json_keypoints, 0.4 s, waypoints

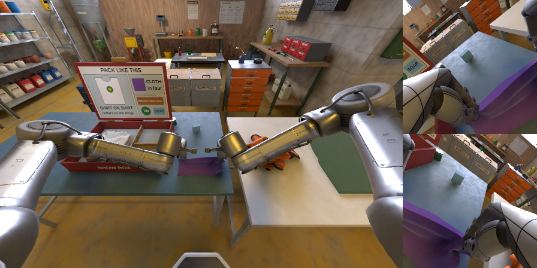R 564 -97 102, -4 0 -100, 100 -5 -4, 0, tips 18 49 133, 24 59 135, 5 48 131, -11 52 132. L 570 92 102, -2 0 -100, -100 3 2, 0, tips 17 -42 135, 25 -54 136, 9 -52 136, -11 -51 131. Base. Head 0 42. Camera 140 0 650, 74 0 -67, 0 -100 0
{"right": {"points": [568.8, -97.6, 221.7, 554.3, -96.8, 102.2, 574.2, -97.8, 101.5], "thumb": [18.4, 48.7, 132.5], "index": [23.5, 59.3, 135.0], "middle": [5.5, 48.0, 131.4], "ring": [-11.3, 51.6, 131.6]}, "left": {"points": [572.5, 92.0, 221.6, 559.5, 92.3, 101.9, 579.5, 91.6, 101.4], "thumb": [17.0, -41.8, 135.4], "index": [25.4, -54.1, 135.7], "middle": [8.8, -52.3, 136.0], "ring": [-11.5, -51.3, 131.2]}, "base": [0.0, 0.0, 0.000], "head": [-0.002, 0.733]}

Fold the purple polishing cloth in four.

{"right": {"points": [569.9, -97.2, 259.3, 554.2, -96.9, 139.9, 574.2, -97.2, 139.0], "thumb": [22.1, 80.4, 113.8], "index": [21.1, 38.6, 125.1], "middle": [5.5, 44.6, 129.3], "ring": [-11.3, 52.3, 131.5]}, "left": {"points": [570.9, 91.8, 260.9, 555.3, 92.1, 141.5, 575.3, 91.9, 140.5], "thumb": [22.5, -84.2, 112.6], "index": [19.1, -31.7, 124.4], "middle": [4.7, -39.2, 128.8]}, "base": [0.0, 0.1, 0.000]}
